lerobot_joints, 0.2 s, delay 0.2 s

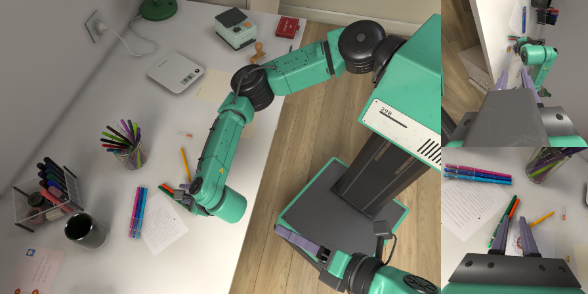R joints 57 43 -61 77 -158 103 77, 515 -362 27, 11 -70 -70, -83 -45 33, 22. L joints 46 27 -39 91 -87 71 -116, 454 -71 203, 4 -86 -51, 40 -46 79, 28. Torso joints 661. Camera 638 -30 800, -33 -40 -86, -71 70 -5
{"right_j1.pos": 56.6, "right_j2.pos": 42.8, "right_j3.pos": -60.9, "right_j4.pos": 77.1, "right_j5.pos": -157.9, "right_j6.pos": 103.0, "right_j7.pos": 77.3, "right_grip.pos": 27, "left_j1.pos": 45.7, "left_j2.pos": 27.4, "left_j3.pos": -39.1, "left_j4.pos": 91.1, "left_j5.pos": -87.4, "left_j6.pos": 70.5, "left_j7.pos": -116.4, "left_grip.pos": 35, "t1.pos": 661.1}

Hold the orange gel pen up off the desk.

{"right_j1.pos": 57.1, "right_j2.pos": 42.1, "right_j3.pos": -61.3, "right_j4.pos": 75.6, "right_j5.pos": -157.8, "right_j6.pos": 102.4, "right_j7.pos": 77.1, "right_grip.pos": 27, "left_j1.pos": 45.8, "left_j2.pos": 27.3, "left_j3.pos": -39.1, "left_j4.pos": 90.9, "left_j5.pos": -87.4, "left_j6.pos": 70.6, "left_j7.pos": -116.5, "left_grip.pos": 35, "t1.pos": 660.9}
